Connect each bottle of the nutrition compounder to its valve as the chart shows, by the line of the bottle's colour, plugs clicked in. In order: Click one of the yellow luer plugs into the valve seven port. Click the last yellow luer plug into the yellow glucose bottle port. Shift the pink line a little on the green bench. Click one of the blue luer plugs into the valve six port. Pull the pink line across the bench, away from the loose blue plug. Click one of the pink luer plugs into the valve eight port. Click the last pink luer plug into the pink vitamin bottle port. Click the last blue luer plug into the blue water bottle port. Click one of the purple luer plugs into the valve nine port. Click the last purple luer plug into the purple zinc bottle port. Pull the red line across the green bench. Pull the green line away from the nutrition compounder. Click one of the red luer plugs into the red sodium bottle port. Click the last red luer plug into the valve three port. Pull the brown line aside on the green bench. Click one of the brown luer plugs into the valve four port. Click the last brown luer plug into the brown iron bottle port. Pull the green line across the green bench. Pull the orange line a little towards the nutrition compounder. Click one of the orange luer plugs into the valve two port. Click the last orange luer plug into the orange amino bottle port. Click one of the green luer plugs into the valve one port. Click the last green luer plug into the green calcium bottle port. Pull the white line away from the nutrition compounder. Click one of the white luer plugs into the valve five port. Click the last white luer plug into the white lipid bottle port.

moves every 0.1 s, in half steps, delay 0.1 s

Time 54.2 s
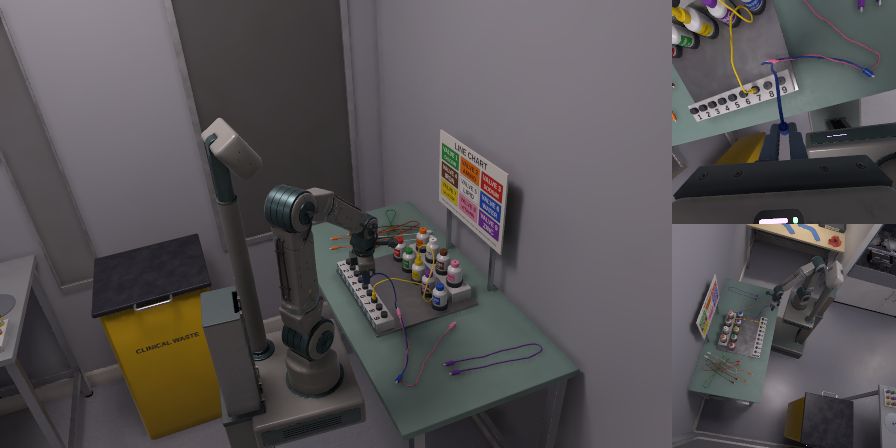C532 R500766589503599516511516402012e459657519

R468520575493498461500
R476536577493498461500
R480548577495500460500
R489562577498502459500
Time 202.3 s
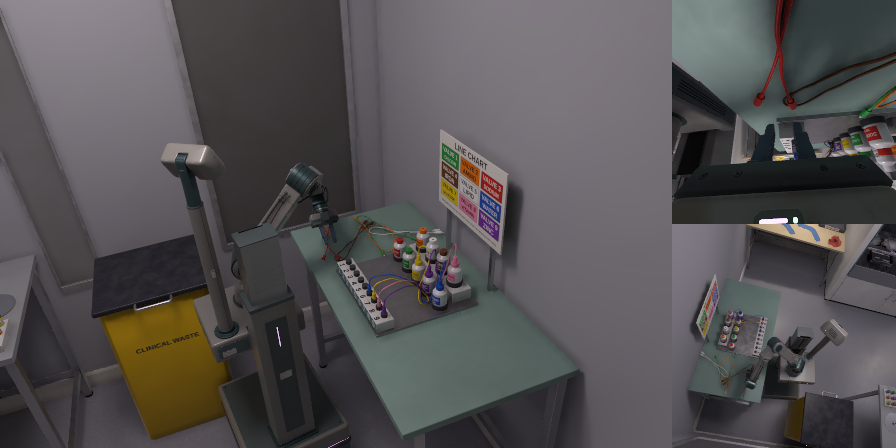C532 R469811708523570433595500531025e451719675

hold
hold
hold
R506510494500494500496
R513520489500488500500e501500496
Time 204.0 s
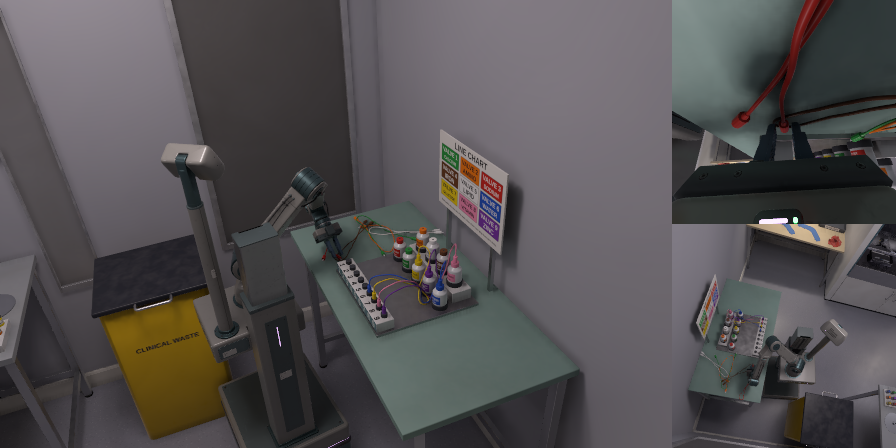C532 R475823702536570439586500551021e455723674

R500500500502500499479
hold
R500500500500500500500
hold
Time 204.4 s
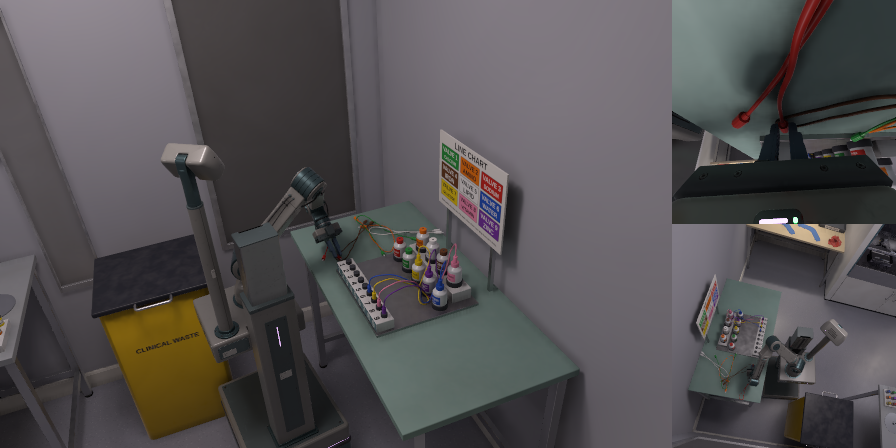C532 R475823702536571439586500551013e455722673

hold
hold
hold
hold
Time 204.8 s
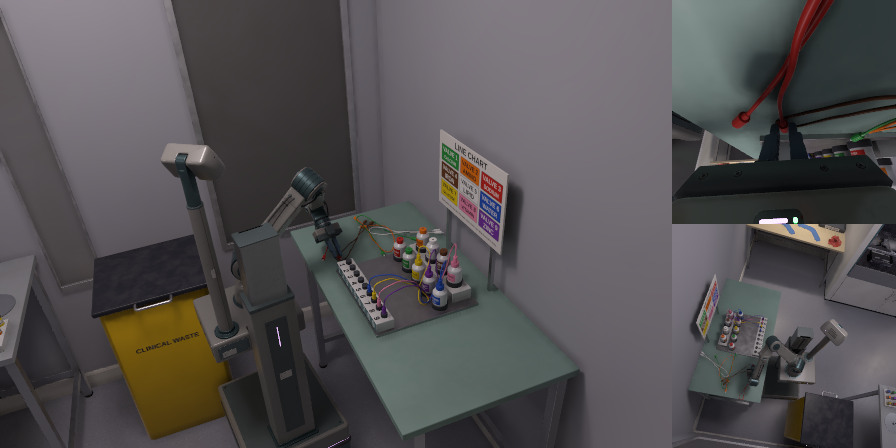C532 R475823702536570439586500551012e455723673

R498486494500508500500
R494474487500514500500
R492476477500518500500
R489492468500518500500
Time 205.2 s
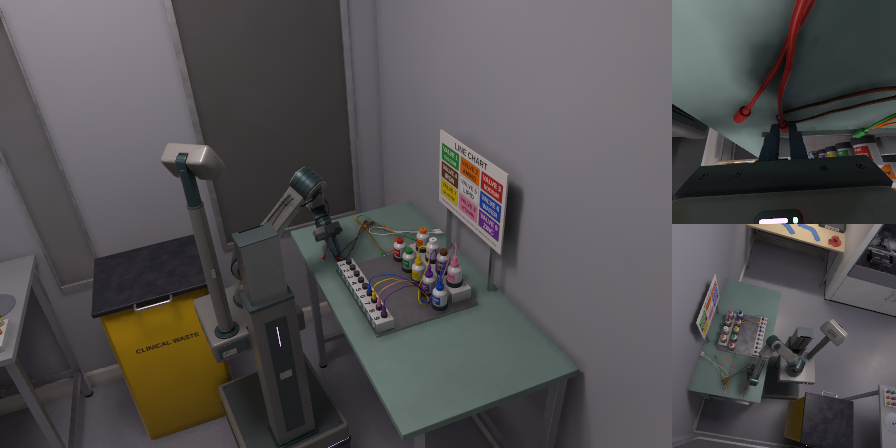C532 R474820701533571437589500546012e454721672

R490512465500520500500
R490524472500518500510
R495520485500512500506
hold
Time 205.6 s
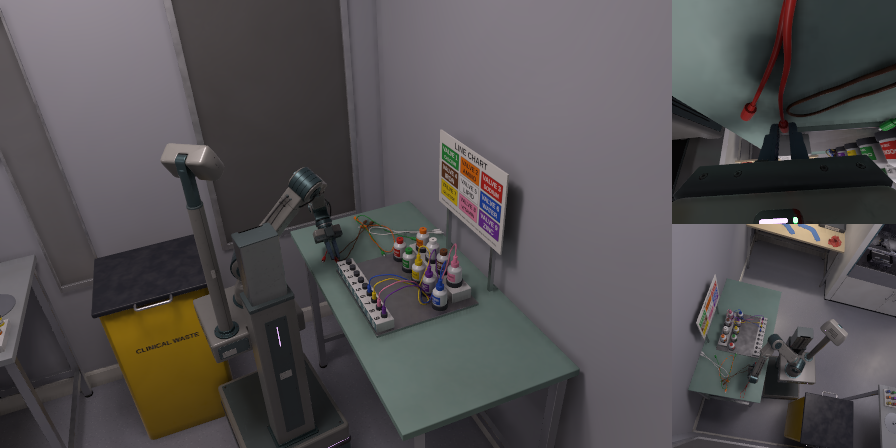C532 R472822695524571433594500533022e454721669

hold
R500500500
R500504500
R500508500
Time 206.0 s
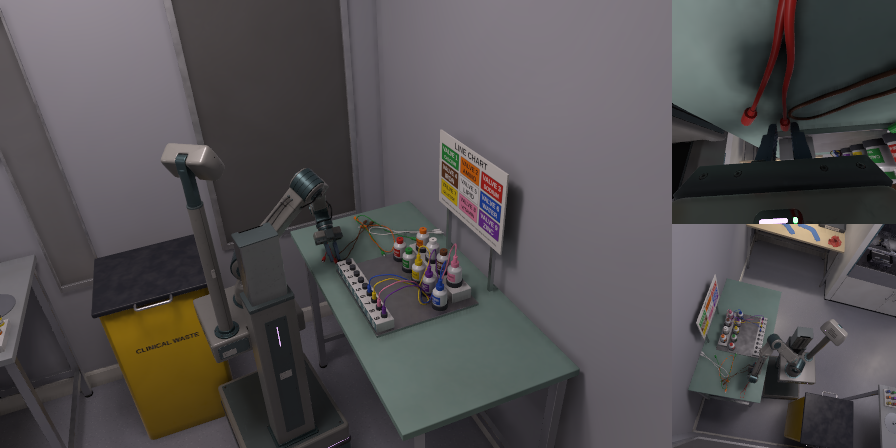C532 R472823694523571433595500532018e455721669

R500512500
R500512500
hold
R500508500
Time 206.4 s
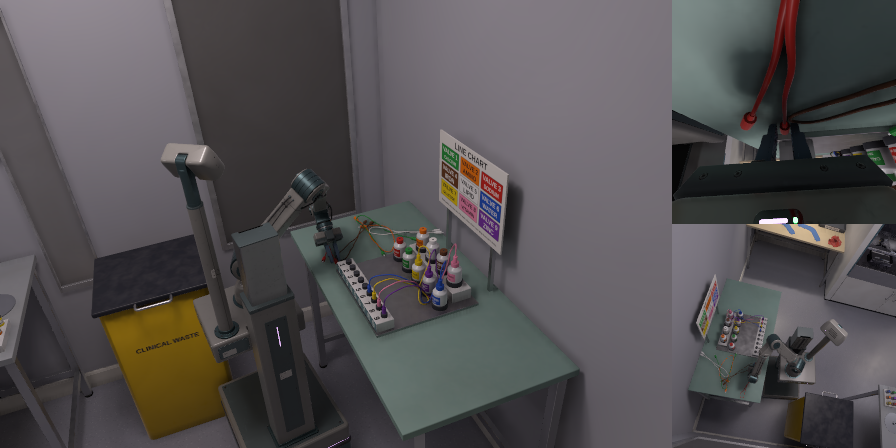C532 R472824694523570433595499532018e456722670

hold
hold
R500504500501500502482
R500502500
hold
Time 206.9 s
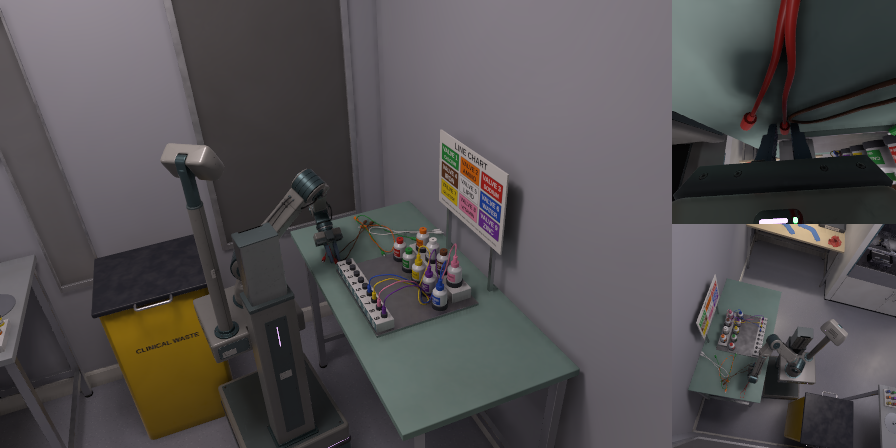C532 R472824695524570433595499532013e456723670

hold
hold
hold
R500500500501500502510
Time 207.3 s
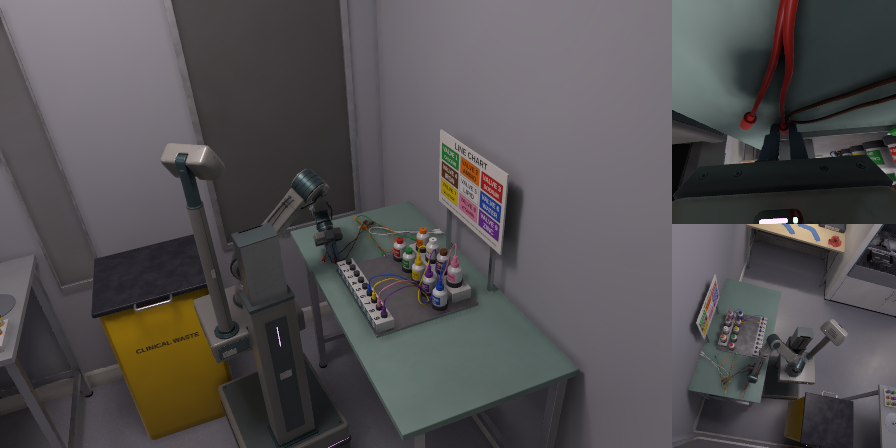C532 R472824695523570433595500532012e456723670

R499498503501500502507
R497498505
R496500508
hold
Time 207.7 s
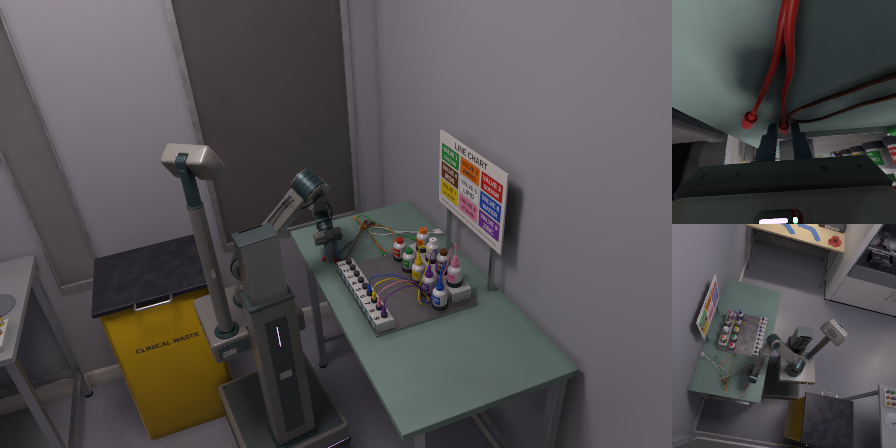C532 R472824695523571433595500532019e455722670

R499502503
hold
R501502502500500500481
hold
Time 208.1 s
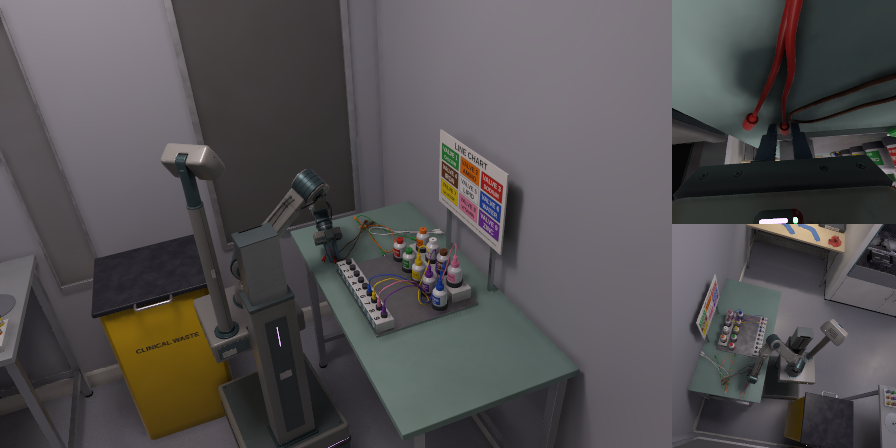C532 R471824696523571433595500532013e456723671

hold
hold
hold
hold
R500486500505504496500
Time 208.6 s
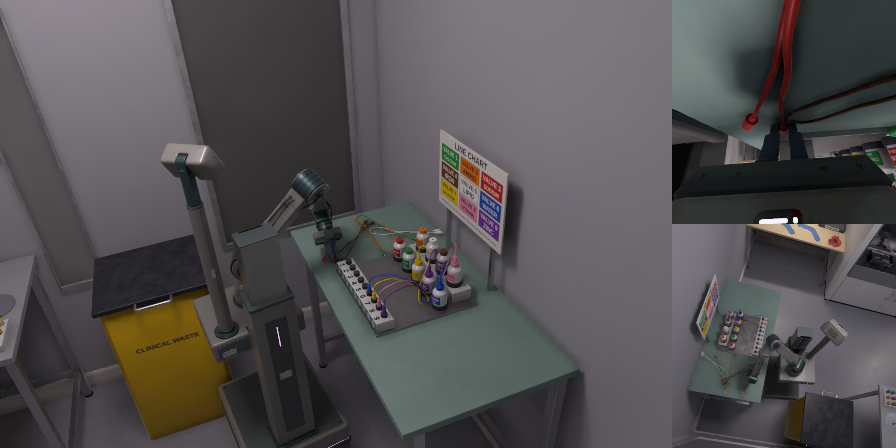C532 R472824696523571433595500532012e456723671

R500470500512508492500
R501454502521516487500e446450472
R503448503524520483500
R504448507527522480500
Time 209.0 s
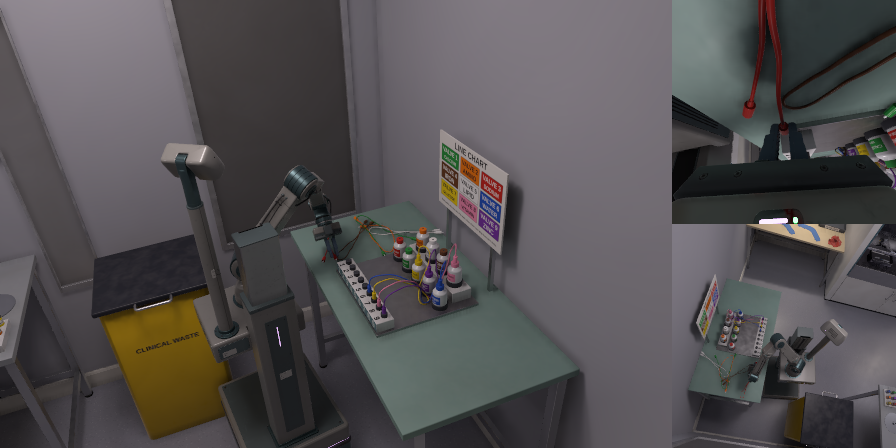C532 R472817696523576439597490524012e450717667

R506452506527522480500
R507456508527522480500
R508458510526522478500
R508460510526522478500
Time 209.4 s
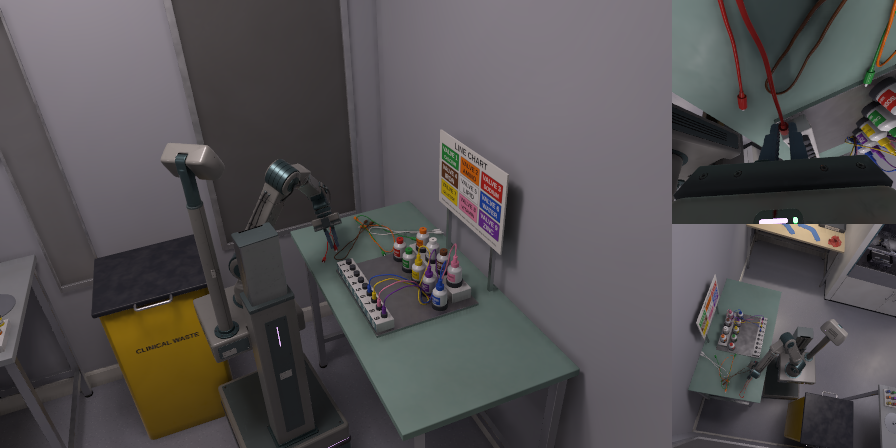C532 R473807698526583450596473505013e436707661

R510464509526520478500
R512466511526520476500
R513468513525520475500
R513470514525518475500
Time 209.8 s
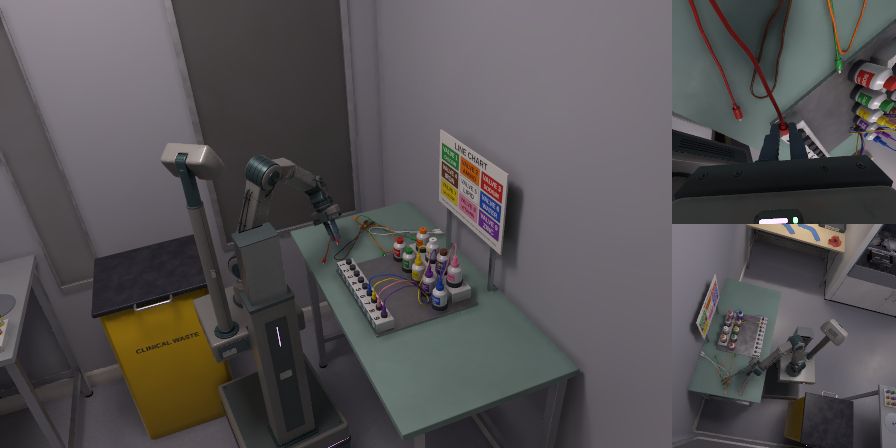C532 R475799700533586462590458485013e420701659

R515472514525518475500
R516474516525518475500
R518474515525516473500
R520478514524516471500
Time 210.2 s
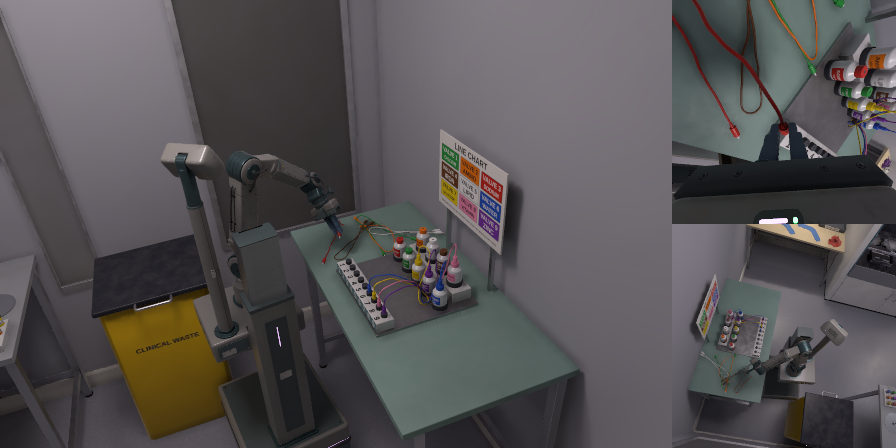C532 R478794703545585472578447466012e404697663

R520480514523514469500
R524482515523514469500e453502524
R526482514521512470500
R530486513521510468500
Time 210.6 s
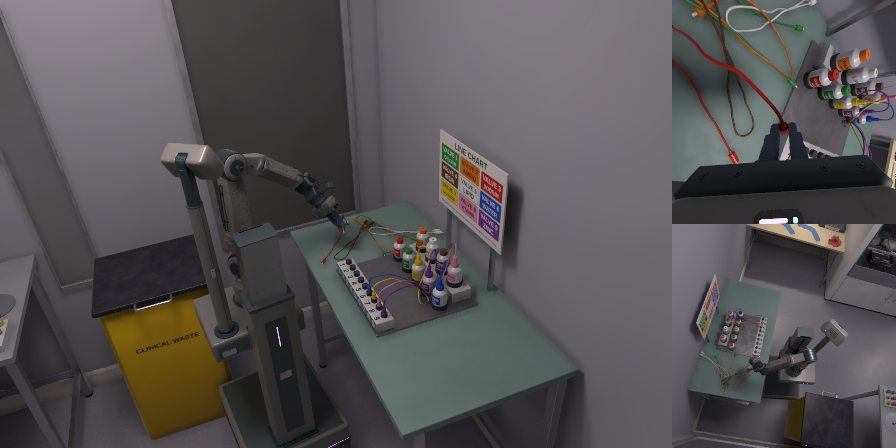C532 R483790706561577480561439449013e391697670

R534486512520510466500
R535488511519508464500
R541488507519504464500
R542492505516500467500e446528603
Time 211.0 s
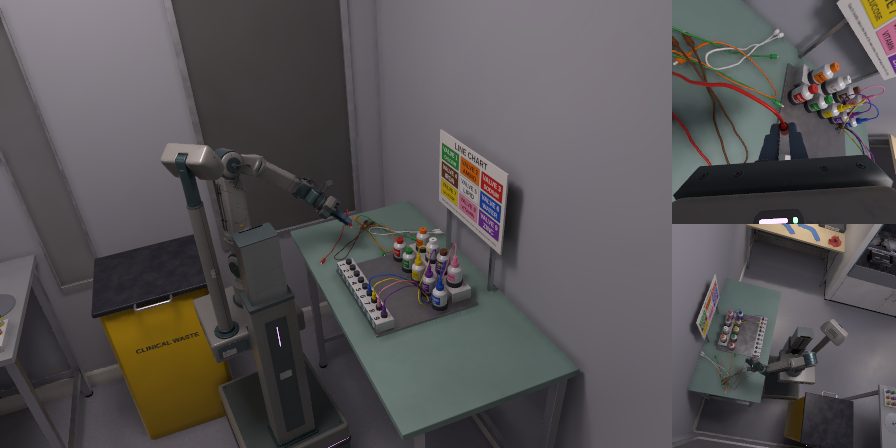C532 R490787708577562485541434437012e387698675

R540494501514500472500e453538611
R544500493513498477500e491526575
R553500488514496478500e552498504
R563496485516492480500e589480457
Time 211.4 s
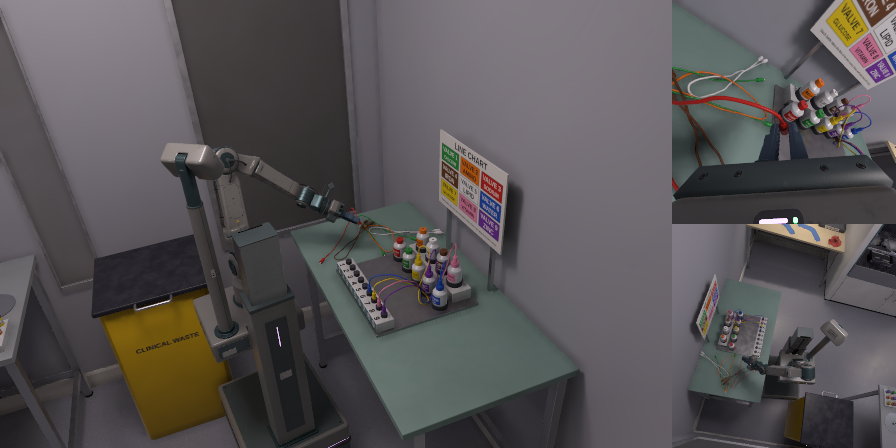C532 R499786708588548491529434431012e379704695

R571490485519488481500e590482453
R572488482519488487500
R575488477520488495500
R563490474517490501500
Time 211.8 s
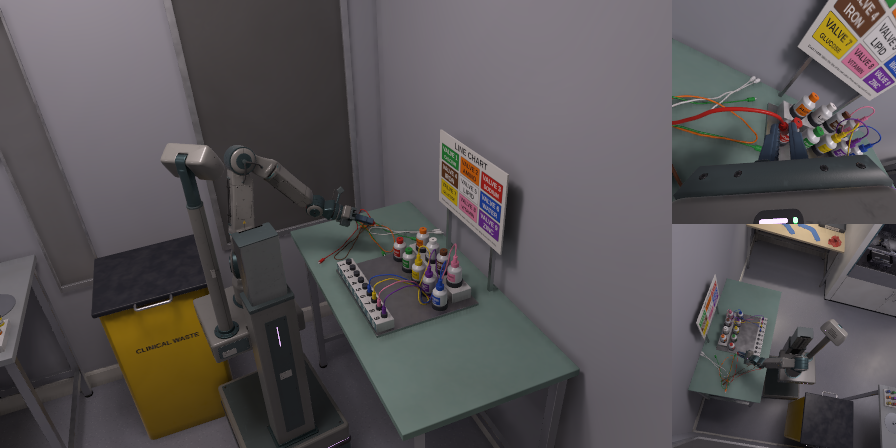C532 R514785704592538503527440425012e396701688

R540492480512492504500
R522496490508496506500
R516496492508498504500
R516498492506498504500
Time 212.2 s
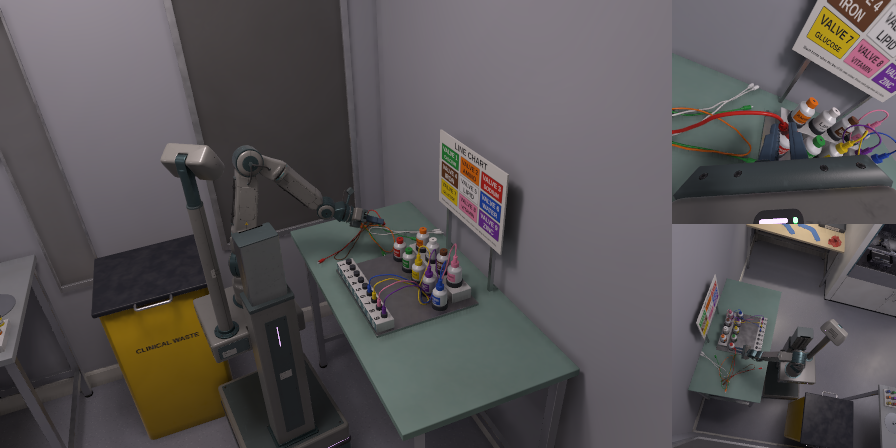C532 R522784700591540510532447422012e404700683

R516500490506498506500
R518498492506500506500
R518498492506500506500
R517498494506498506500
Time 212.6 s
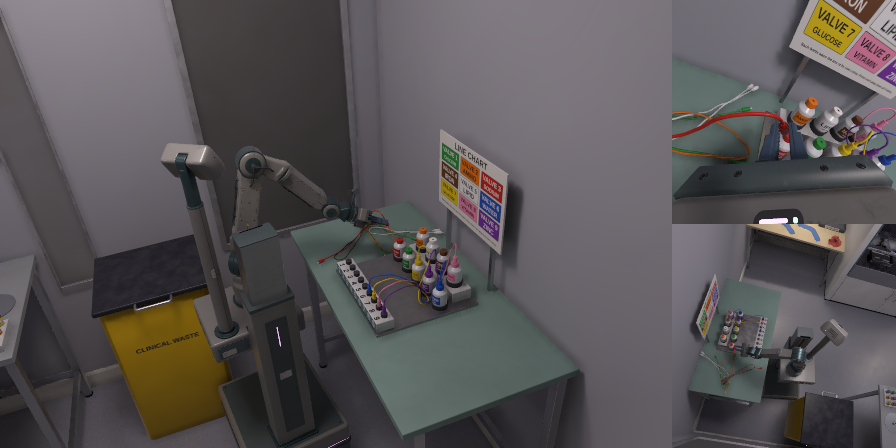C532 R525784698589543513535452419012e407700679

R518496490508498506500
R518496490510500509500
R516498492510500511500
R516500492511500513500
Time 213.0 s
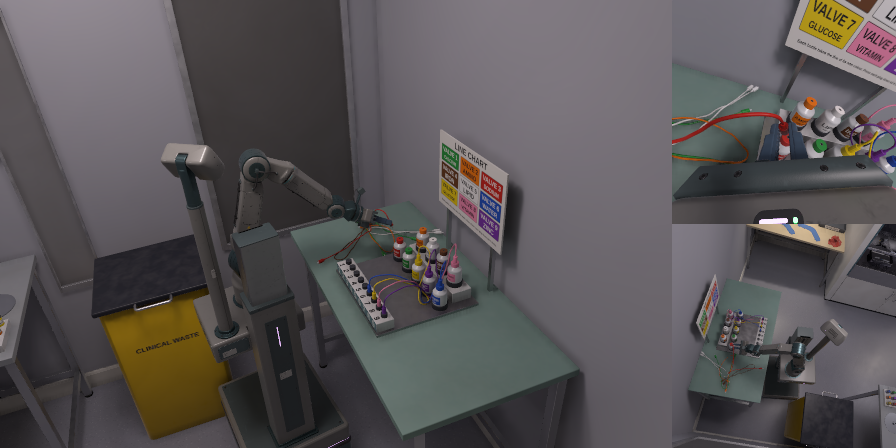C532 R529783697587548516538459417012e412699671

R519500487513502514500
R521500489517504520500
R522502490521506525500
R521506489523508530500
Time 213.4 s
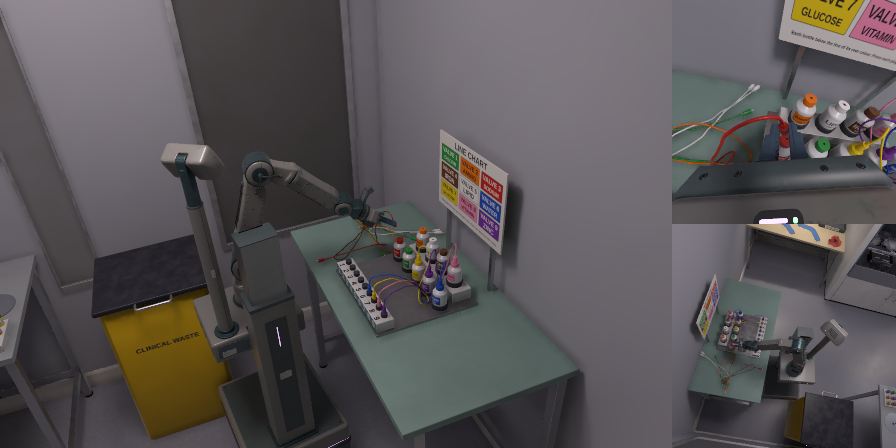C532 R533783694581556519540473412012e416700664

R516508490524510532500
R509510497520512529500e519506513
R506512498517512526500e513504527
R501520504511508515500e515506520
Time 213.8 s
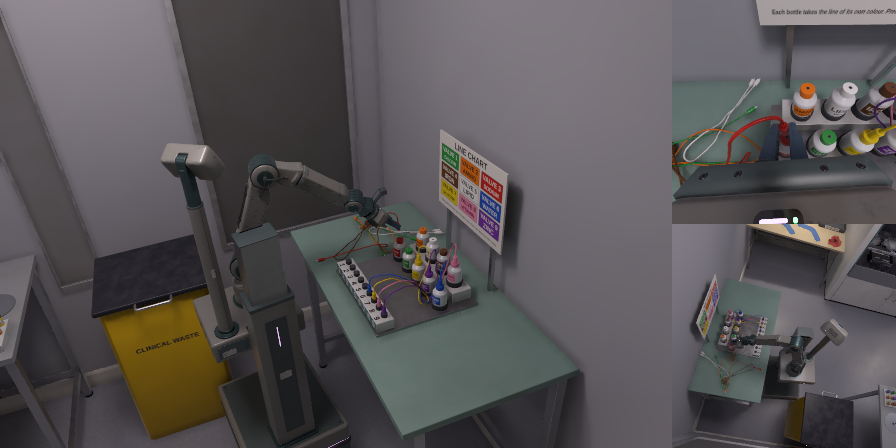C532 R536785693569568524537495407012e420701661

R501532497504504507500e518506504
R499528498e515506499
R500514500
hold
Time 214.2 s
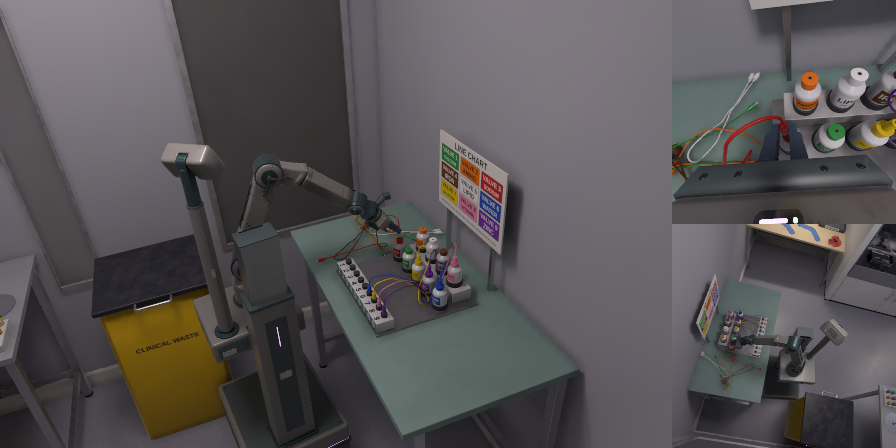C532 R536790693566571524534500406012e424702663

hold
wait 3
R504498492
R506498487
R505504490
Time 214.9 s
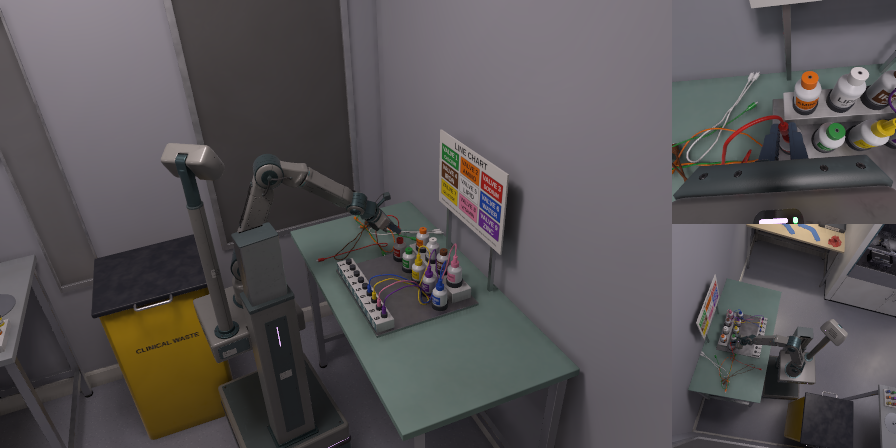C532 R536790692566571524534500406012e424702663

R503510497
R501512502
R500514500
R499518498
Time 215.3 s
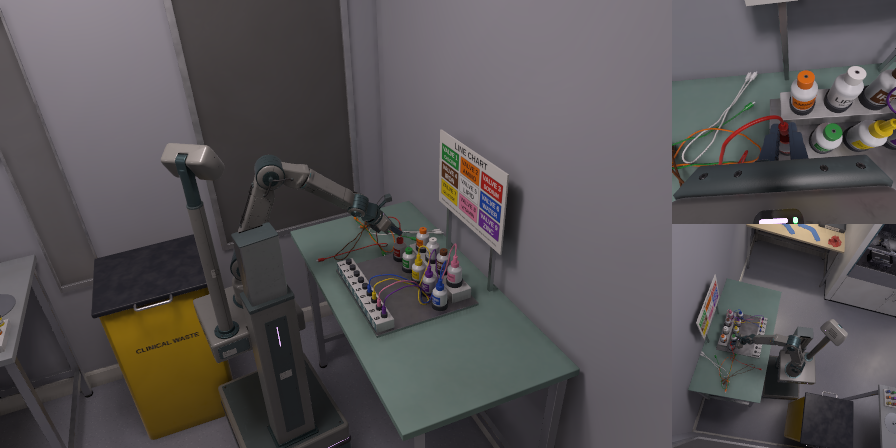C532 R537792691566571524535500406012e425703662

R500522500
R500516500
hold
hold
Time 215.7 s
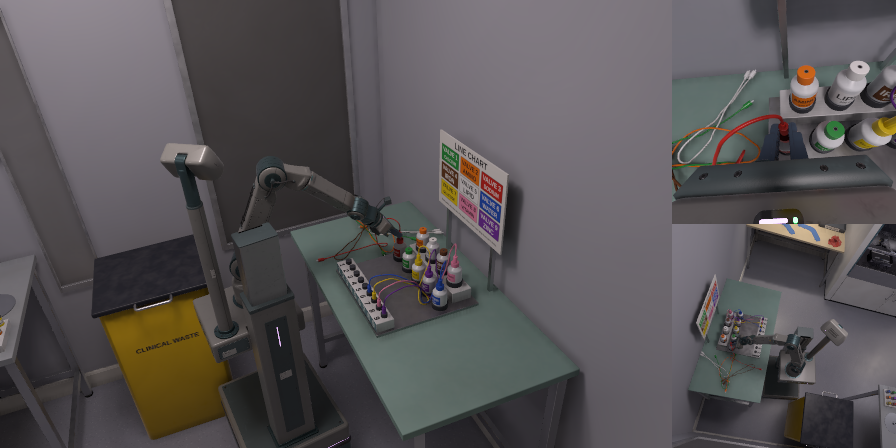C532 R537794691567570524534500406012e427703661

R500520500
R498528501
R498530501
hold
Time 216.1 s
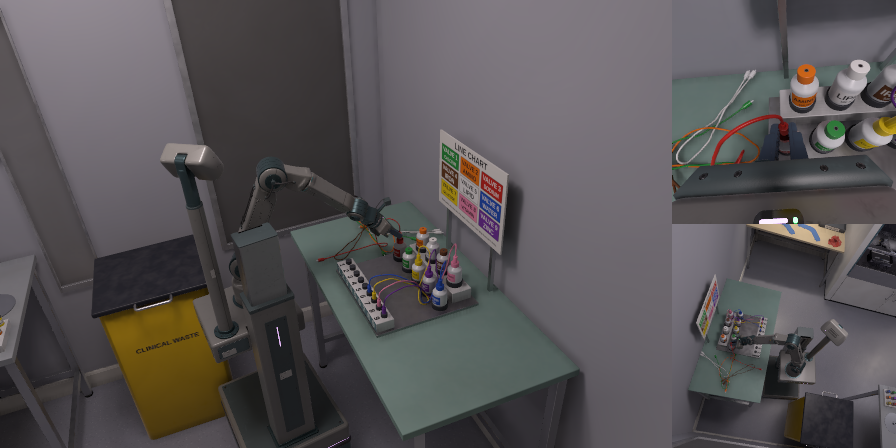C532 R537796691568569524534500406013e428704659

hold
hold
R500508500
R500498500
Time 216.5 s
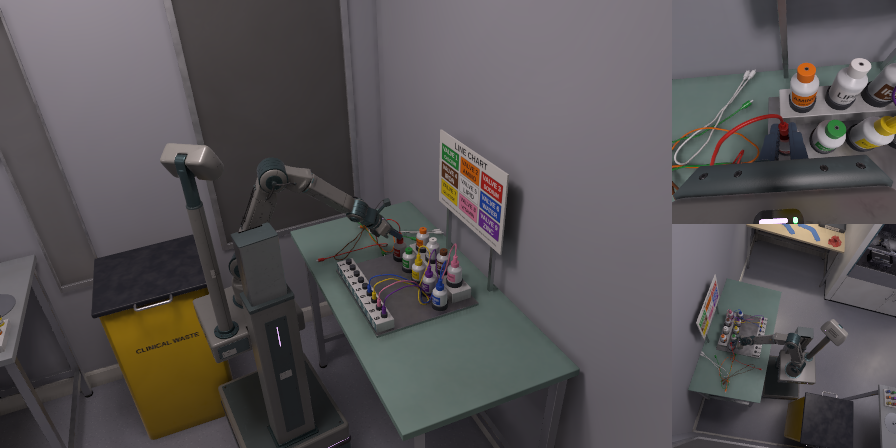C532 R537796691568569524534500406012e428704658

R498496501
hold
hold
R498496501500500500516
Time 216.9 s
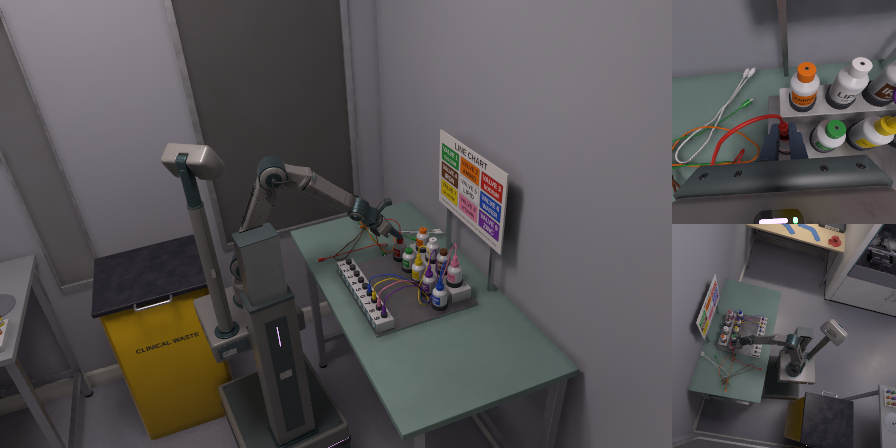C532 R537796691566571524534500406012e427704661

hold
hold
hold
R499500498
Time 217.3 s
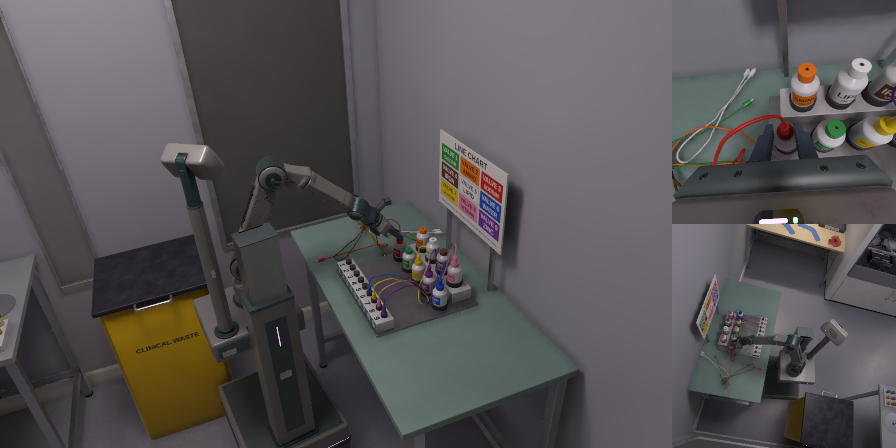C532 R537795691566571524534500406028e427703661

R492492496
R481480494
R466464488
R454454484501502497500
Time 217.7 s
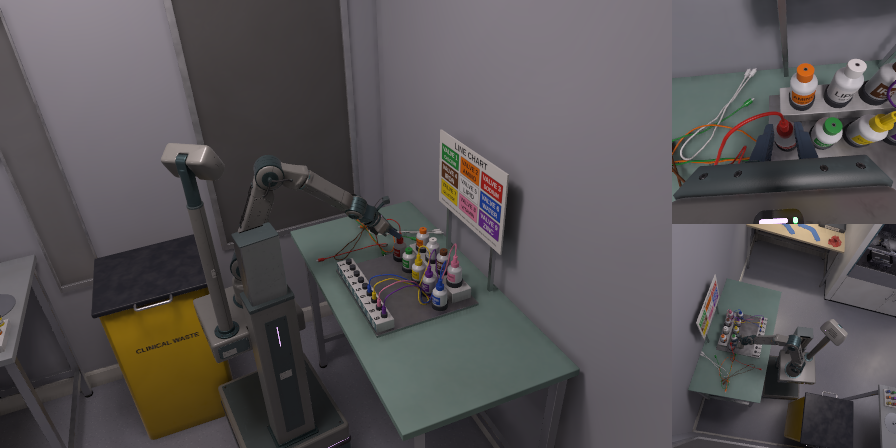C532 R534792690566571524534500406028e425703661

R445458487501510489500
R439472493501520483500
R433494502499528479500
R429514507497532478500
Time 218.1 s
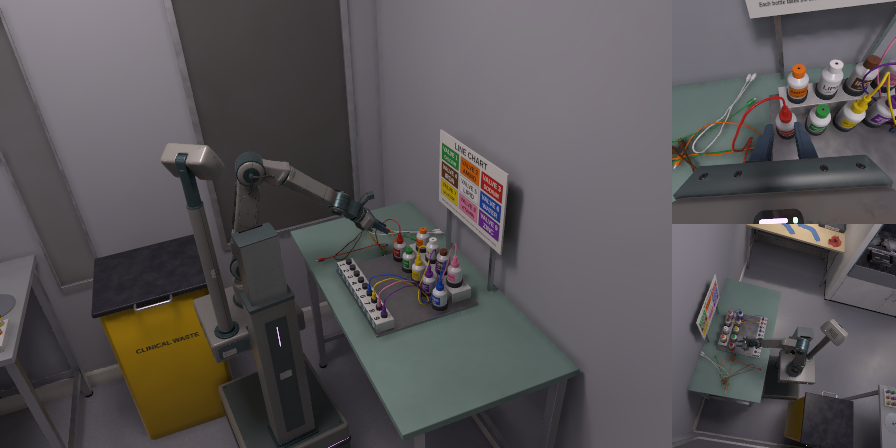C532 R523785688574565518525498403028e410698662

R427536521496534482500
R431550532496536489500
R440562541494536500500e549508519
R452570550494534513500
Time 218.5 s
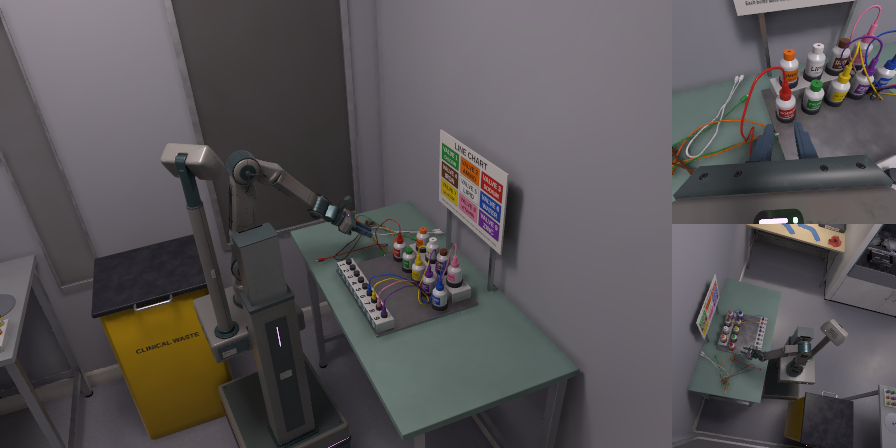C532 R508792693583556497500494400028e404697664

R465564554494528525500
R477554556494520534503
R483540550498512537500
R485530543498508539503
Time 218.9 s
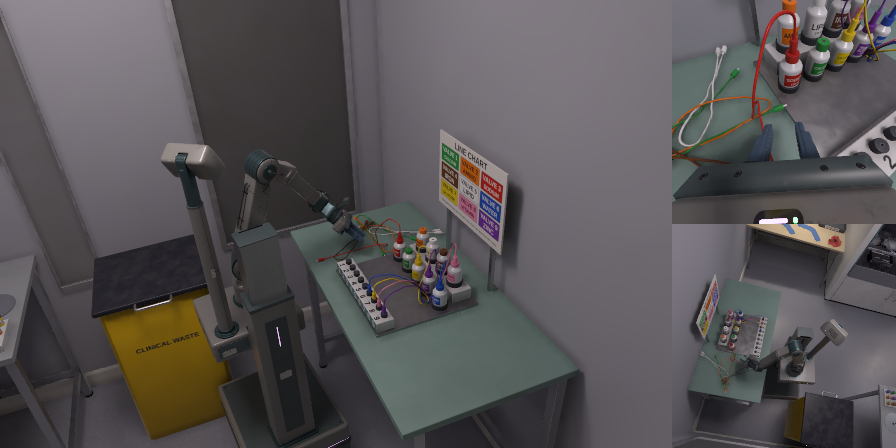C532 R501805704569570480484488402031e418701670

R485520537501502540500
R484514535501498542503
R484506529501496542500e535514486
R481502525501494540503e538514483
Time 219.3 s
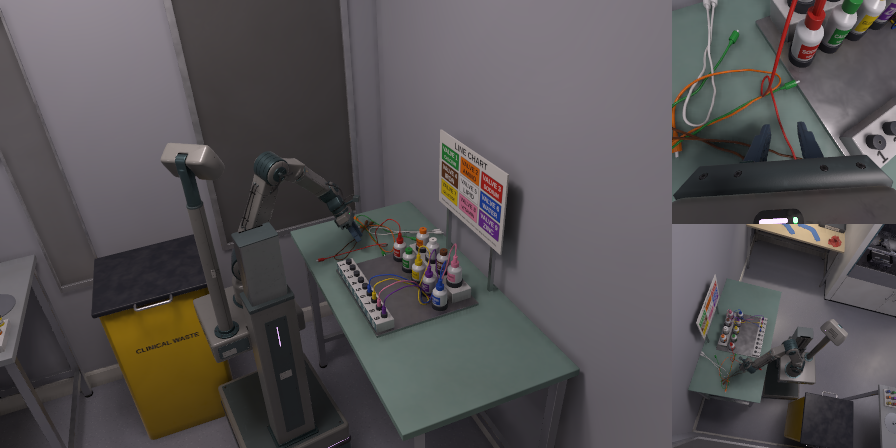C532 R498809713543588480488484402037e428704670

R478498522503490539500
R473494520503488539504
R470490517504486537500
R468488513505482534503
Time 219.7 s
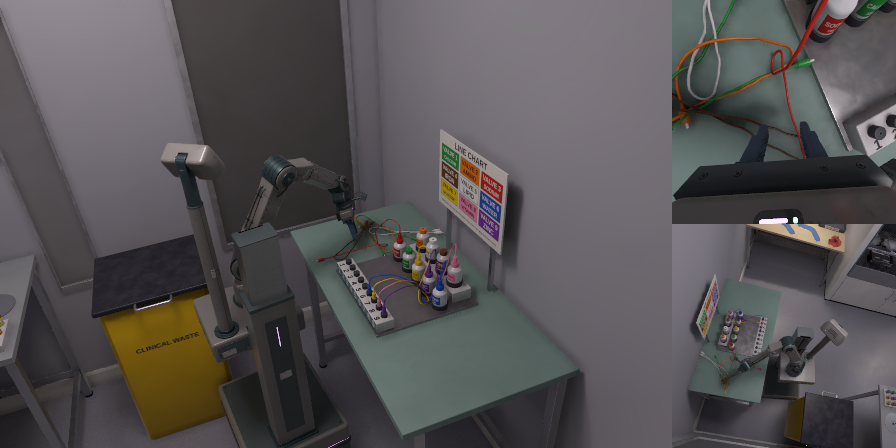C532 R492808717519597485500484401044e433707667

R465486508505478532500
R464484506506476532503
R464484506509472527500
R469486502510470522500e505504471
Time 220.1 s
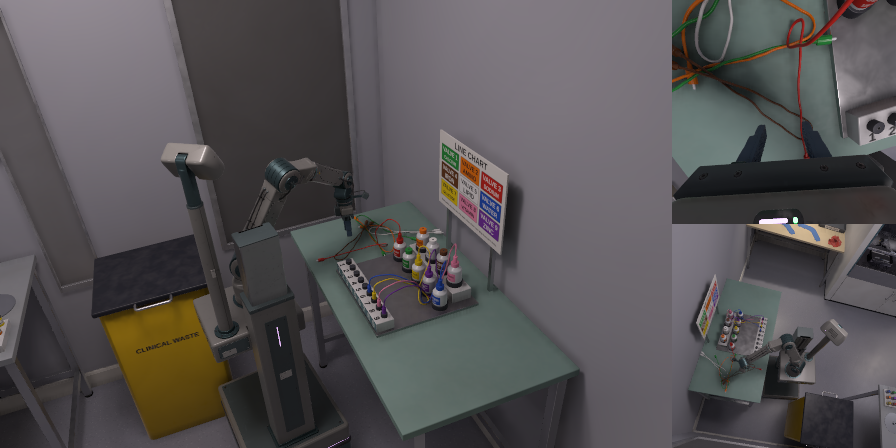C532 R486805719502600490517490402050e435707664

R477490499511470515500e503502472
R485494499510474509500e501500477
R492496501508484504500
R496500501503494501500
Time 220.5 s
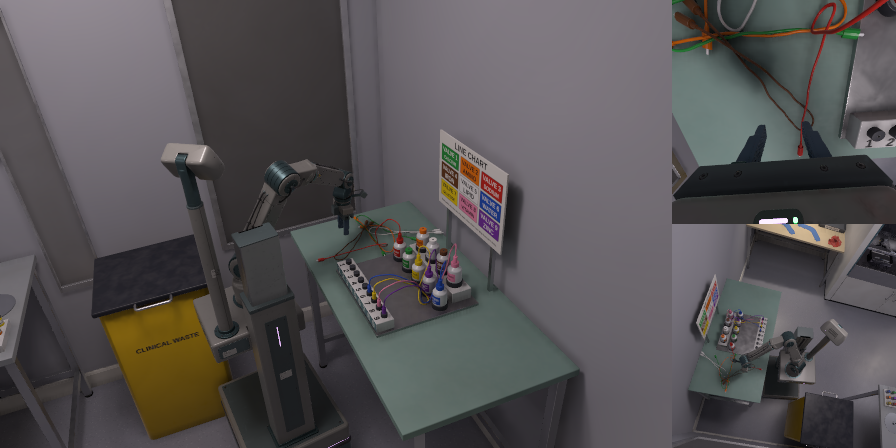C532 R482803719494600497537499407050e436707659

R500500500
hold
R499498498501500502476
R492492488498502507500
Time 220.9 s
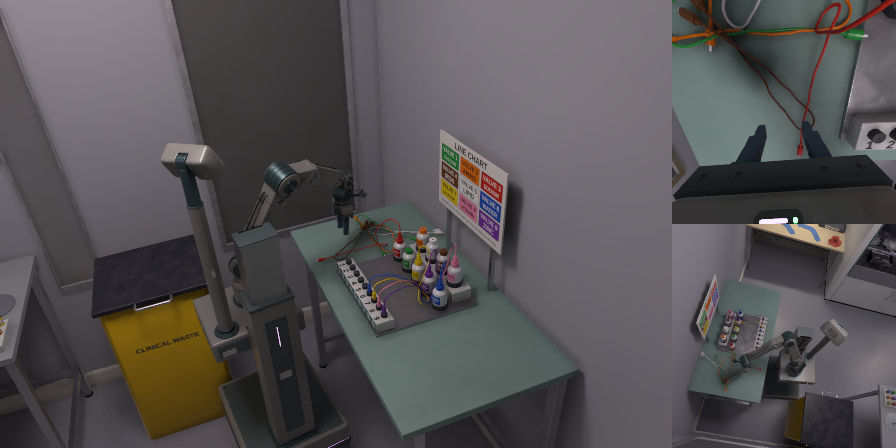C532 R481803719494600497538500408050e435707658

R482484479494502515500
R473472469491504524500
R467466465488506532500
R466472463487506536500
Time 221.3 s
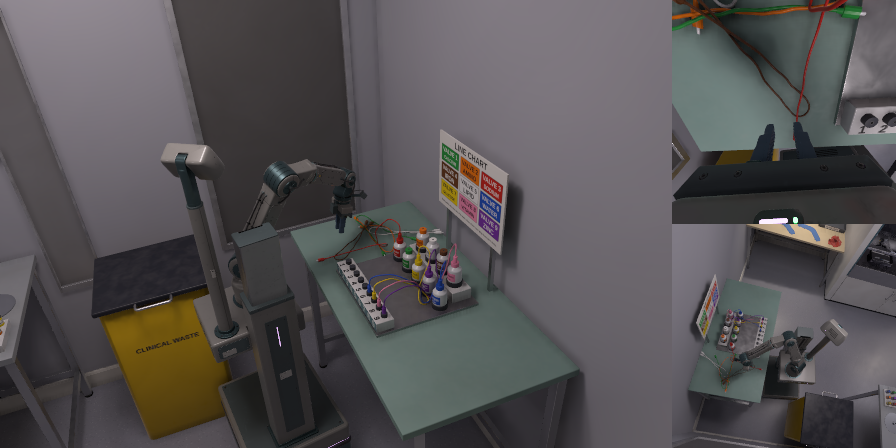C532 R477799714481598494536501407026e435707657

R468484467487506536500
R470500468487506536500e543526490
R470514472485504537500e554534490
R475528475485504537500
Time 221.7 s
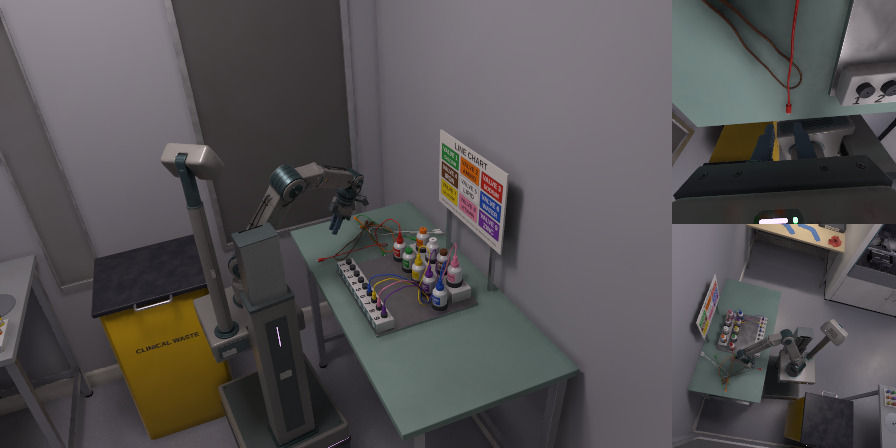C532 R470797707456589486532501405026e440710655

R478538480487506536500
R484544484488506534500
R490544491490504527500
R495542497495502516500
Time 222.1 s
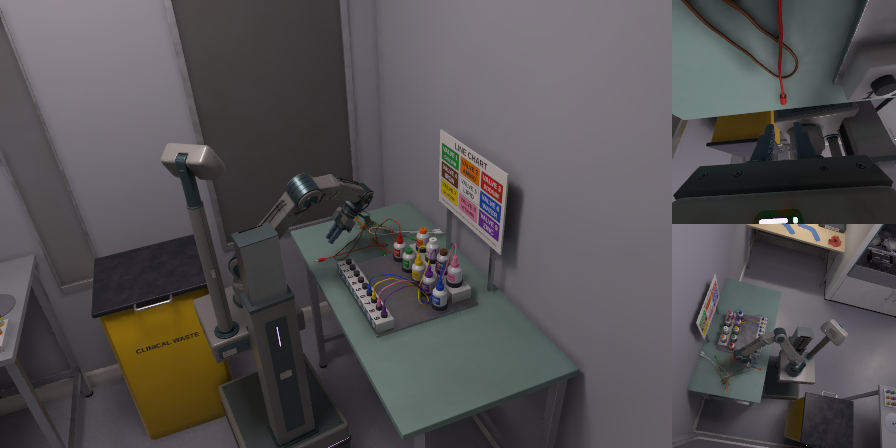C532 R466805703435574481528500404026e453719655

R497538499
R497528499e516516497
R500518500
hold
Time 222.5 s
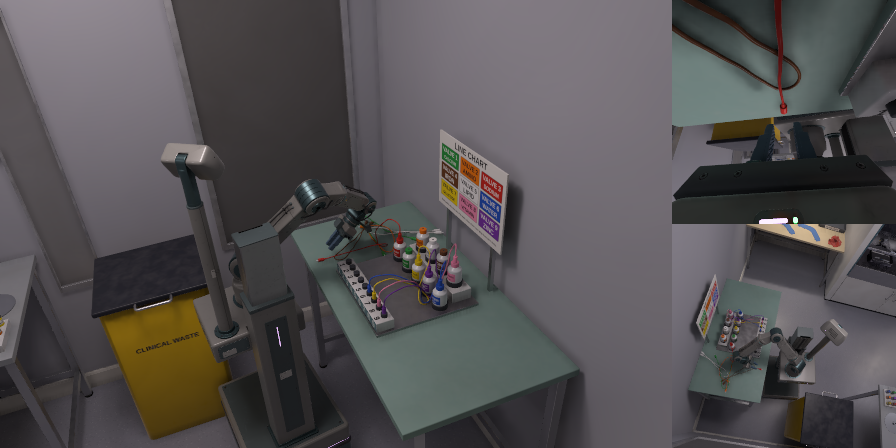C532 R466812703432570481528500404026e459725655

R500504500
hold
R500500500
R496502499500500500497
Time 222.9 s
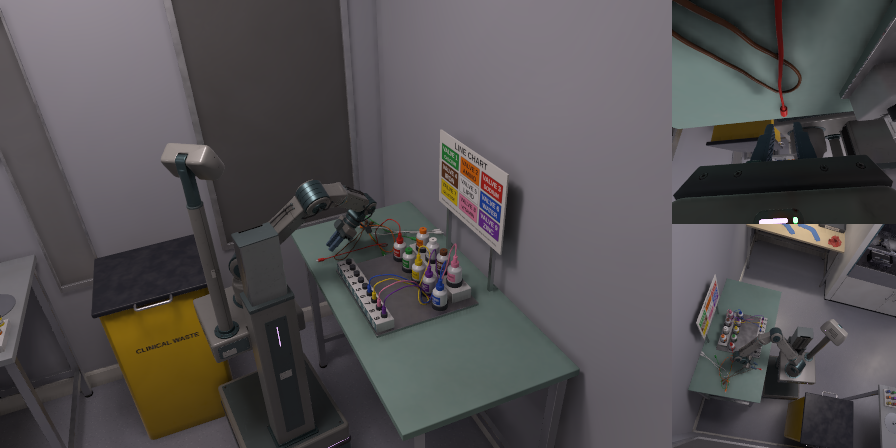C532 R466812703432571481528500404026e460726655

R477518493
R458536489500502500500
R456542488
R463538491500502500500
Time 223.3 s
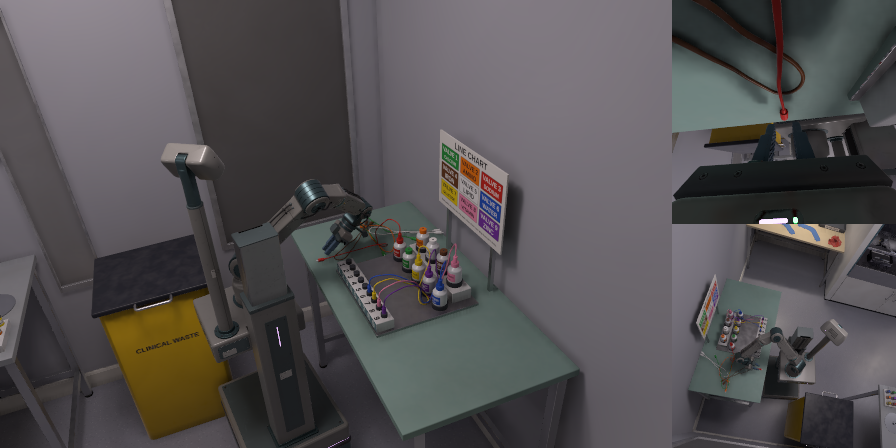C532 R460817701432570481527500404023e459725655

R479532494e508508493
R489526498e511512494
R497518499
R500512500500500500493
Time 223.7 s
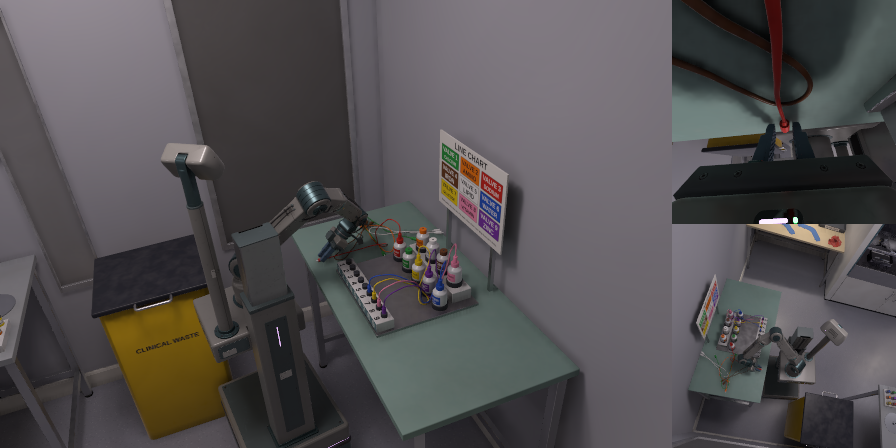C532 R456824700431570481527500404023e461727654

R500506500
hold
hold
R499504498499500498482
R499502498
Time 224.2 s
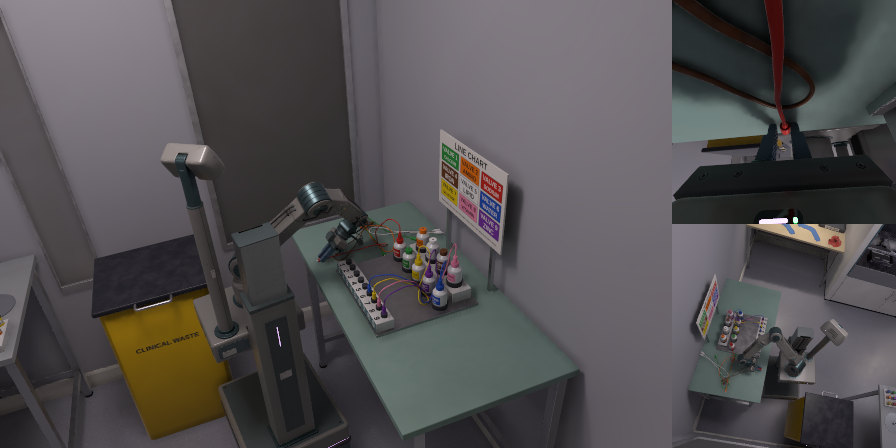C532 R456824701431570481527501404018e461727654

R499500498
hold
hold
hold
R500494500499502492500
